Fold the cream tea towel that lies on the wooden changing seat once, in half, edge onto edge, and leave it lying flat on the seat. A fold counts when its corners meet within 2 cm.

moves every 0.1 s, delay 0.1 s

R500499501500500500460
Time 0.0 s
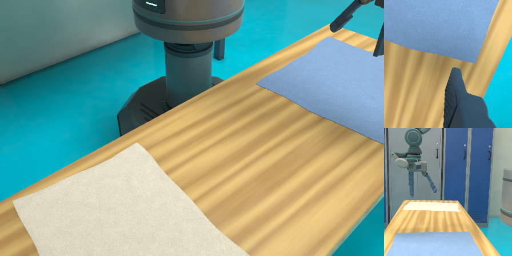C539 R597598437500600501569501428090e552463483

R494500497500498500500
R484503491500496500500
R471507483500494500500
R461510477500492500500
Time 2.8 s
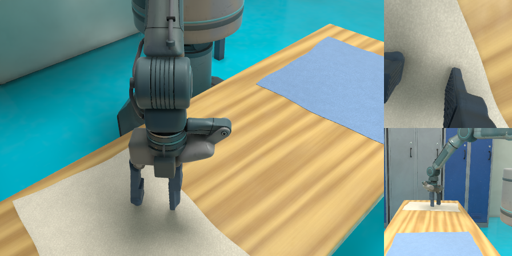C539 R490641371501600501600499492050e491512442

R499499500
hold
hold
R501499501
R501501501
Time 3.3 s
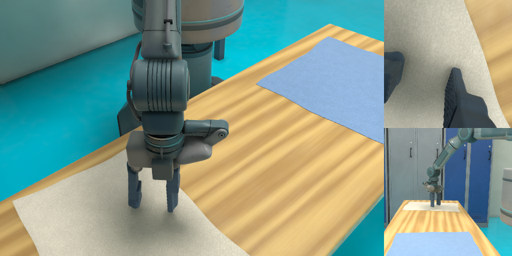C539 R490641370500600500600500493050e491513442

R500503501
R500504501
R500504501
R500504501
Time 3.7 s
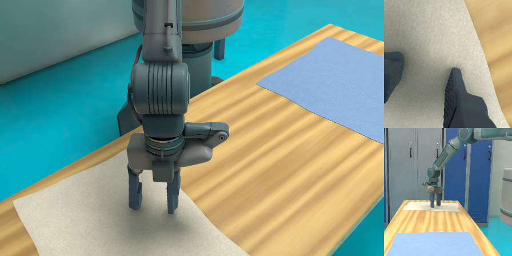C539 R490643370500600500600500493050e491514442

R500504501
R500504501
R500503501
R500503501
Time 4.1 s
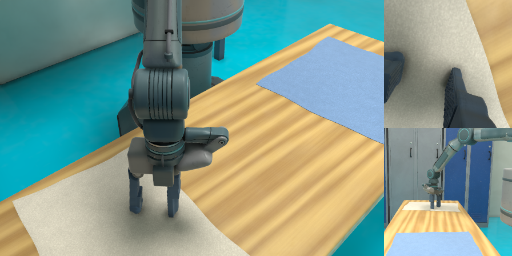C539 R490645371500600500600500493050e491517442

R500498501
hold
hold
hold
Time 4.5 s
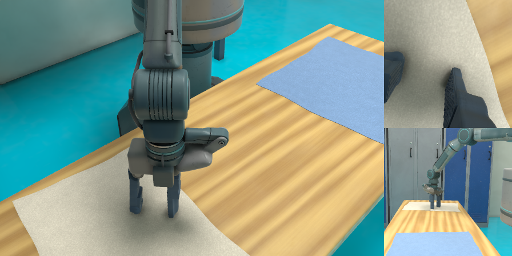C539 R490645370500600500600500493050e491517442

hold
hold
R504499505
R509500510
R520500520
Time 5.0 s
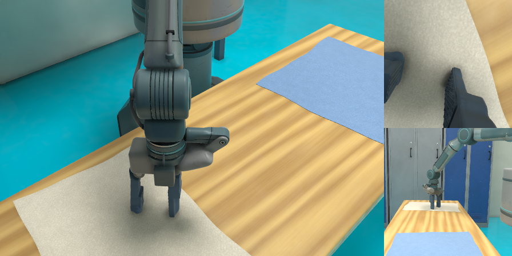C539 R491645371500600500600500493050e491516442

R529500530
R538500538
R541500542
R543500544
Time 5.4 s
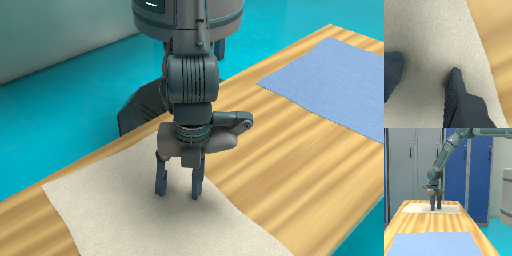C539 R503645383500600500600500493050e498507443

R542500544
R541500542
R539500539
R531500531
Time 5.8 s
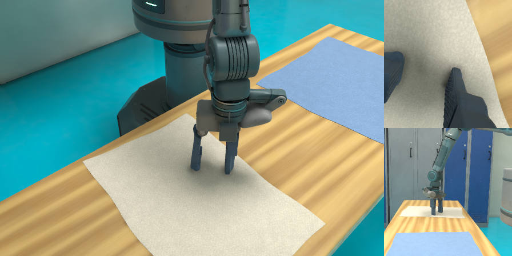C539 R521645402500600500600500493050e513496446

R521499522
R510495512
R505487504
R506475496
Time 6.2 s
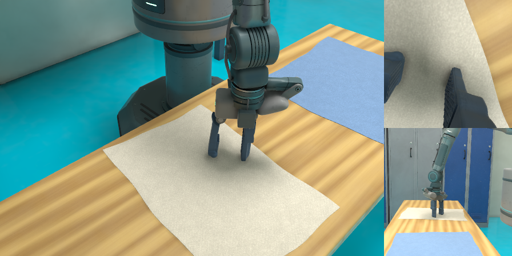C539 R527644408500600500600500493050e517494448

R510469493
R508477494
hold
hold
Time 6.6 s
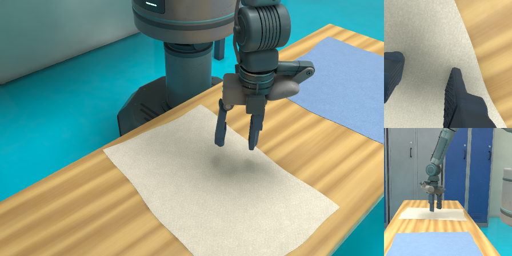C539 R530635406500600500600500493050e518487450

R500499501
R500498501
hold
R500498501
R500497501
hold
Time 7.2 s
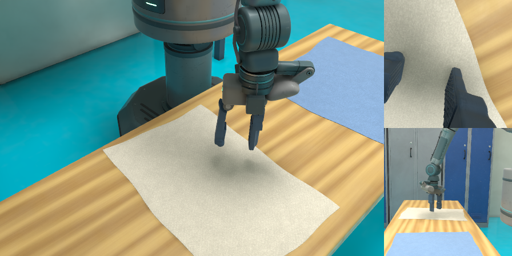C539 R530635406500600500600500493050e518487450

hold
hold
R508498494
R518497485499501500500
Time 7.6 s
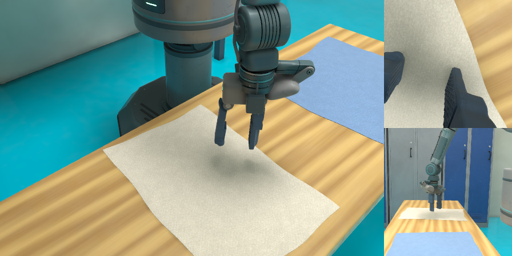C539 R530635406500600500600500493050e518486451

R531496475
R539496468499501499500
R543497464498501499500
R543498464498502499500
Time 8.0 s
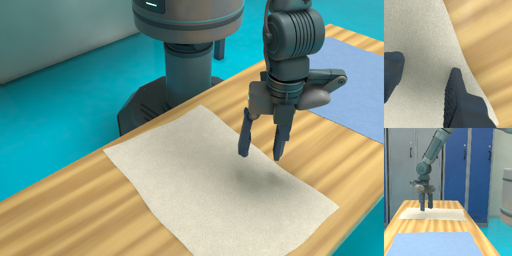C539 R543634394500600499600500491050e523492450

R543500464499502498500
R542503465500501496500
R535507470500501496500
R528508477499501496500
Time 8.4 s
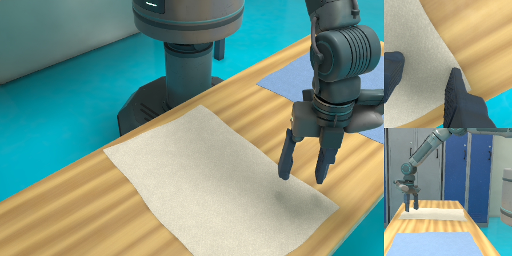C539 R561635380503600499599497489050e530508450

R519508485499501496500
R511507491499501496500
R505504496500501497500
hold
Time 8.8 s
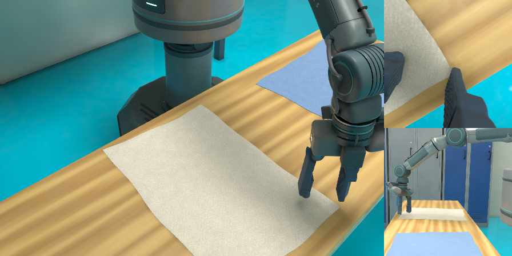C539 R568639374508600499599492488050e532523450

hold
hold
hold
hold
R499500501
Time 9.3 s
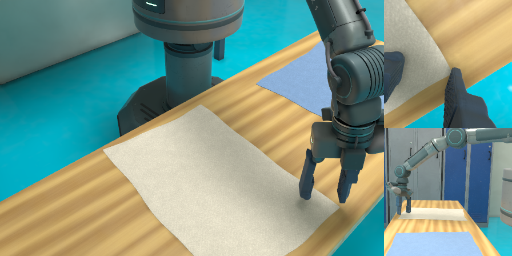C539 R568639374508600499599492487050e531525450

R499502500
R499504500
R500503501
R500503501
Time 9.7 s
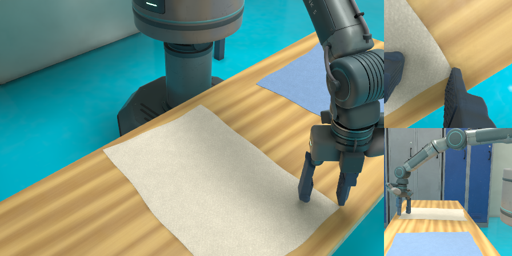C539 R568641373508600499599492487050e531528450

R500503501
R499504501
R500503501
R500504501
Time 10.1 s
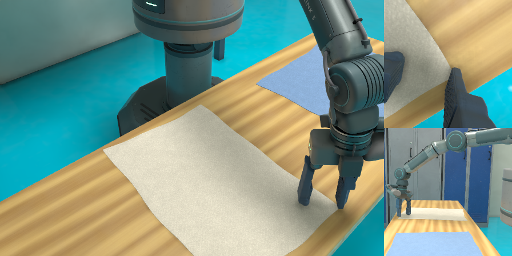C539 R568642373508600499599492487050e531530450

R500504502
R499504502
R500503501
R500504501
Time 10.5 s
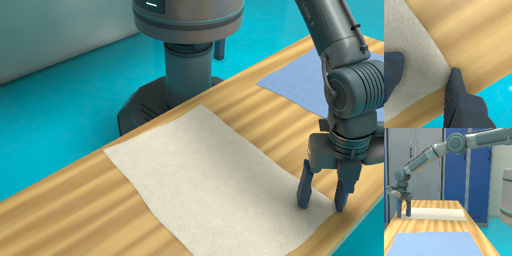C539 R568645373508600499599492487050e531533450

R500504501
R499498502
hold
hold
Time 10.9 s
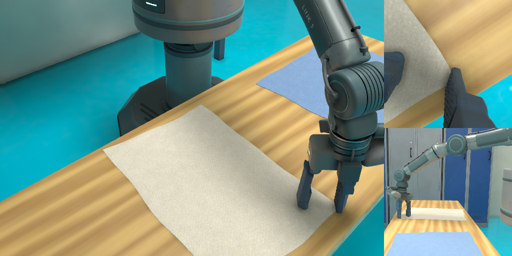C539 R568645373508600499599492487050e531535450

hold
hold
hold
R499500501
R498502502499500499491
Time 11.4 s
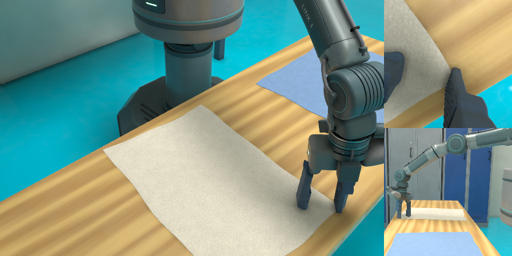C539 R568645373508600499599492487050e531534450

R494502502
R489502503500500497481
R487502503500500495500
R487502504499500494489
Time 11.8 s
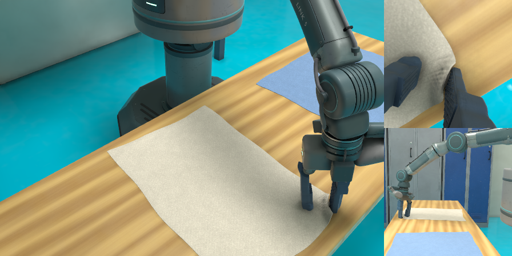C539 R565645373511599499599489487031e529531449

R487502505499499494500
R487502505499499493492
R487502504500500494500
R487502504500501496486
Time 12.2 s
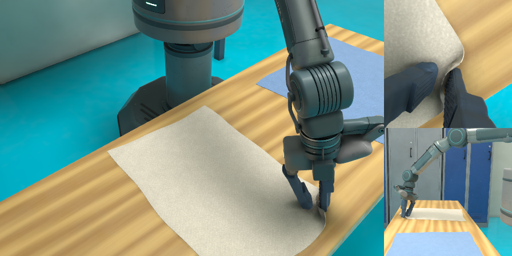C539 R560645374520598497597480488013e525523447

R489502504
R491502504
R494502503
R496502503
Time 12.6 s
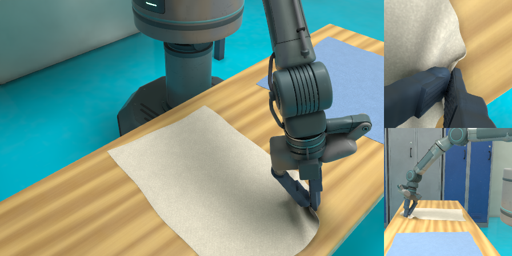C539 R557645374523597497596477487001e521520446

hold
hold
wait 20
R497495505500504505500
R494488509499510510500
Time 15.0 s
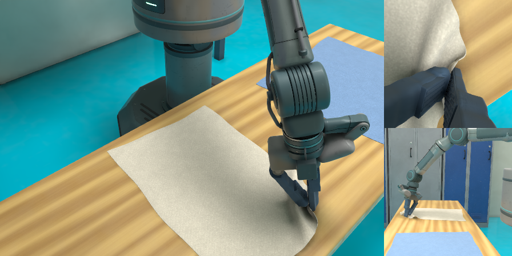C539 R555645375521598497597479485001e521519446

R491477514497513513500
R487470518497515513500
R485467521499515508500
R484469521501516503500
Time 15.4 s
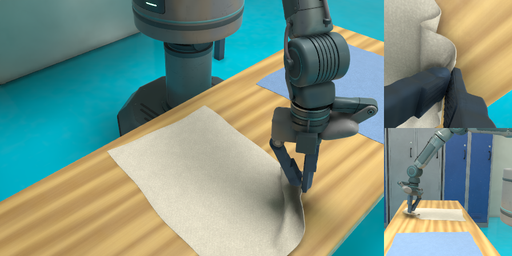C539 R552637380505600491595493469001e526506448

R483469521502515500500
R484469521502515499500
R484469521502515499500
R483471522502515500500
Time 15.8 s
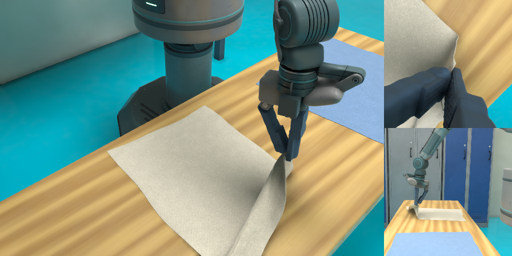C539 R545624388503600492586493449000e524489452

R482475524502515500500
R480480527502515500500
R478487529502516500500
R476494531502516500500
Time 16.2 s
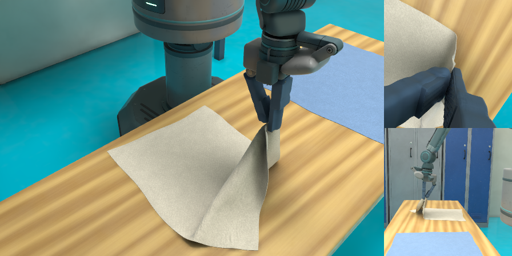C539 R537615398502600494573494432000e520475456

R476502531501515500500
R477508530501515500500
R478514528502515500500
R479519526502515499500
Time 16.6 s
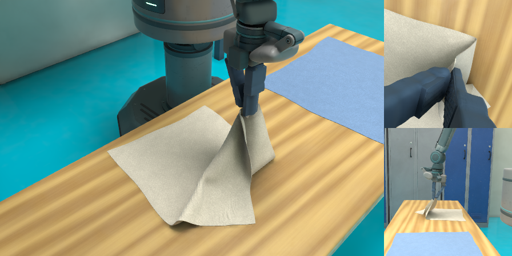C539 R527617410501600495556495417000e515469458

R481522526501515500500
R481522525501515500500
R481522525501515500500
R480522525501515500500
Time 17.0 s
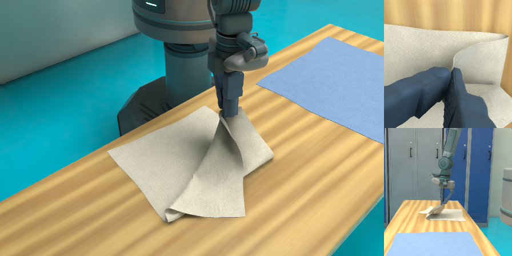C539 R519626420501600496537496407000e512472456

R481522525501515500500
R481522524501515500500
R481522525501515500500
R481521525501515500500
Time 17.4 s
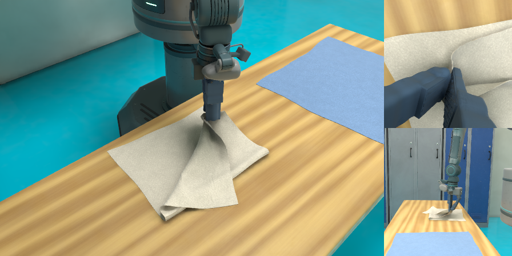C539 R511636430500600498516498401000e508477452

R484517522501514500500
R486512517501513500500
R490506513501512500500
R493502510501511500500
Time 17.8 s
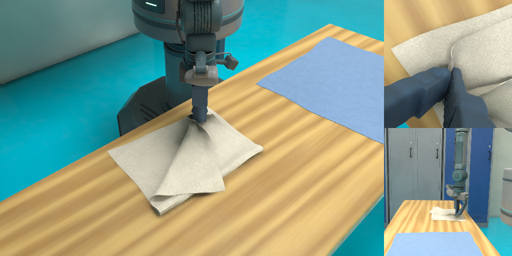C539 R505643438500600499496499400000e504483449

R496499505500507500500
hold
hold
hold
R504499504
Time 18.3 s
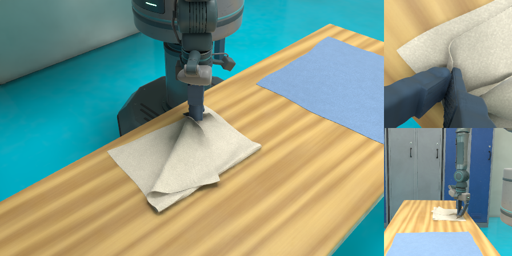C539 R503643440500600500488500401000e502484449

R507499507
R508499507
R505499505
hold
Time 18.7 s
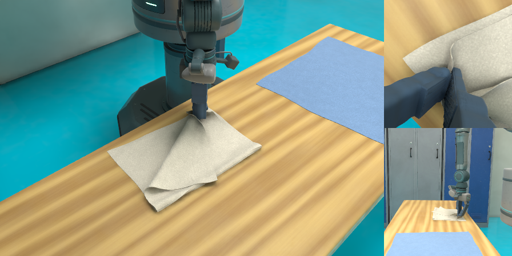C539 R506643442500600500488500401000e504484449

R501499501
hold
hold
R500498501500500500540
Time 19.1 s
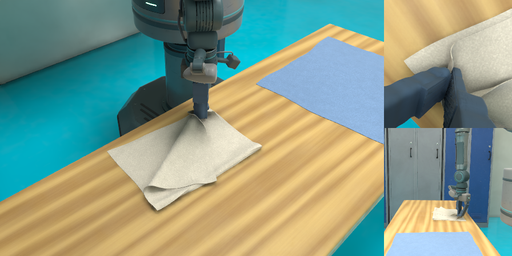C539 R506643442500600500488500401000e505484449

R500496501500500500540
R500492501500501500540
R500487500500500500540
R500480498500494500534
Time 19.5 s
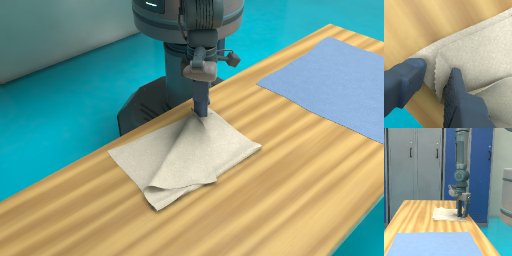C539 R506642442500600500487500401040e505482449

R501475492501488500500
R502472477501484500500
R504473461502482500500
R505480450502482500500
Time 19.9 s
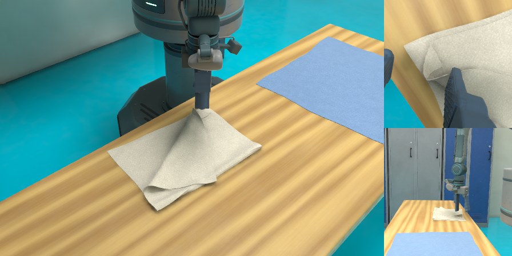C539 R507632436500600501505501400061e504474453

R505489446502482500500
R505499445501481500500
R505504444501481500500
R505510445501481500500
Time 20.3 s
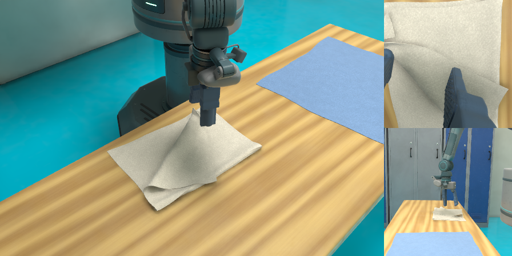C539 R509629413500600504532504405061e504476452

R505513448501482501500
R504515457500483502500
R503515466500484502500
R502512478500485501500
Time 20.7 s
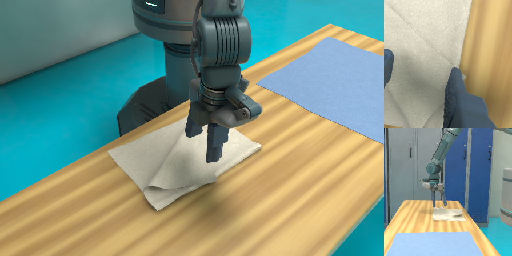C539 R511635393497600506554507416061e505492446

R502509487500487501500
R501504494500492501500
hold
R499499500499499500500
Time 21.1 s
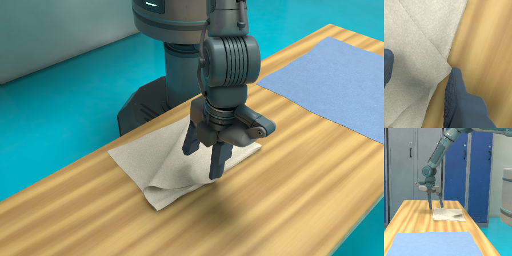C539 R511638388494600507566509426061e506500444

hold
R500498501
hold
R500500502
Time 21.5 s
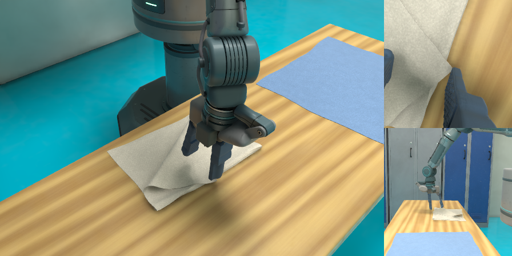C539 R511638388494600506567509426061e506500444

R500503502
R499505503
R499505503
R499504503
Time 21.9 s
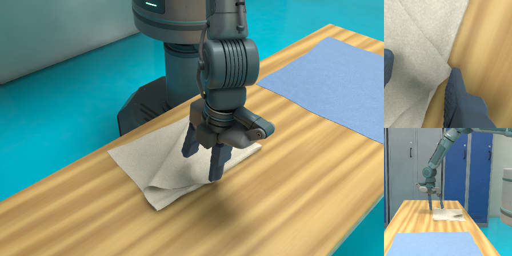C539 R511640389494600506567509426061e506501444

R500504502
R500504502
R500505503
R500504502
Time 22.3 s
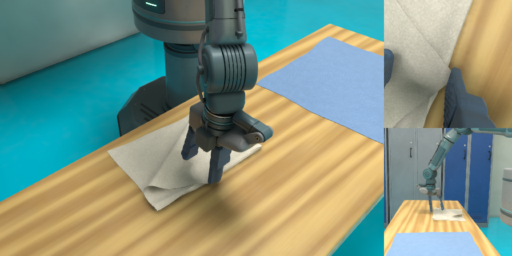C539 R511643389494600507567509426061e506503444

R500504501
R500503500
R500503501
R500503501
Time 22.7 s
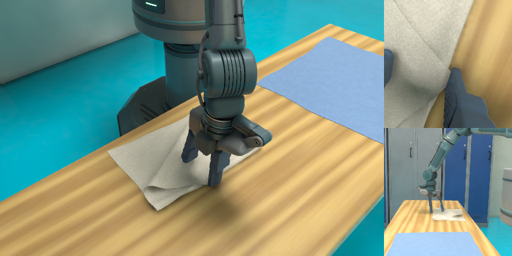C539 R511645389494600507567509426061e506505444

R500504501
R500498501
hold
R500499501
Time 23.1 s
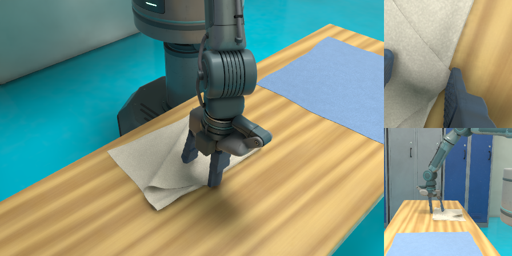C539 R511645389494600506567509426061e506505444

hold
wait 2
R502499500
R505500500
R511500499500495500500
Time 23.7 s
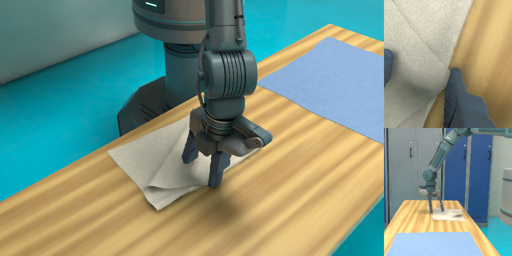C539 R511645389494600506567509426061e507505444

R517500498500490500500
R523500496500487500500
R525499495500486500500
R524500496500486500500
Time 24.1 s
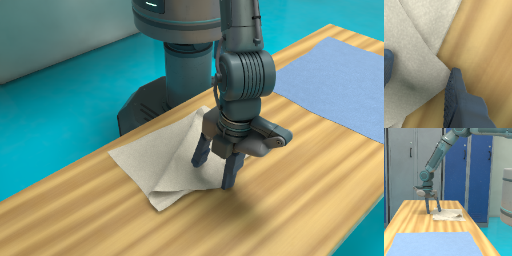C539 R520645388493600506578509438061e512507444

R521500497500487500500
R513499499500491500500
hold
hold
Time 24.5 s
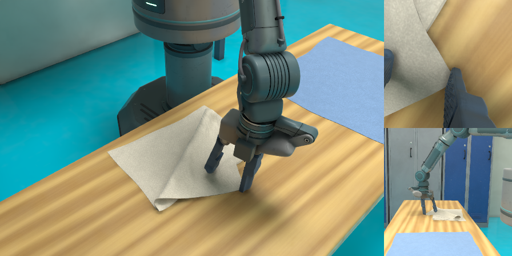C539 R526645386492600505585509448061e516509445

hold
R500500501497500496495
R500500501495500492490
R500500501494500491500
R500500501495500492500
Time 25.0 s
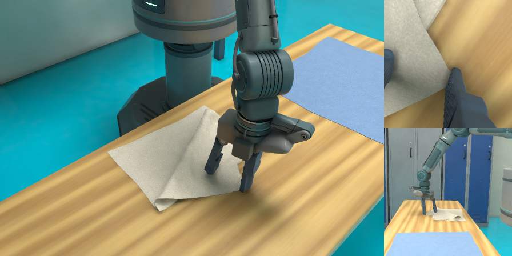C539 R526645386499600501586501448051e513505445

R499500502496500494500
R497501502497500495490
R494501504498500497500
R491502506498500497489
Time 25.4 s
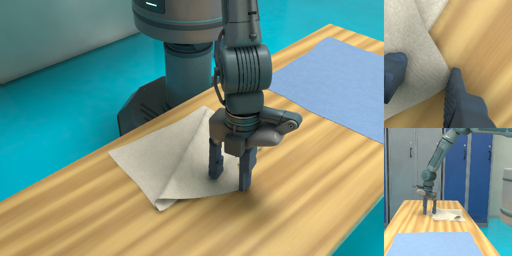C539 R525645387506600496585492448042e511503445

R490502507498500496500
R490501508497500494489
R490502508496500493500
R488501508496500494492
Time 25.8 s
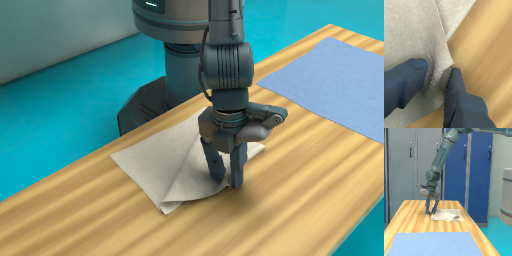C539 R522645389511599493585487449021e507501444

R489501508497500495500
R490501508498500497487
R491501507499500498500
R492501506
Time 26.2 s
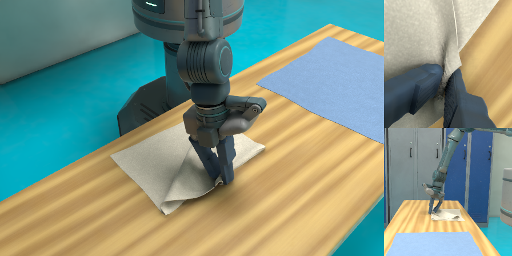C539 R518645391519598489584478450005e501498444

R494501505
hold
hold
R499501502
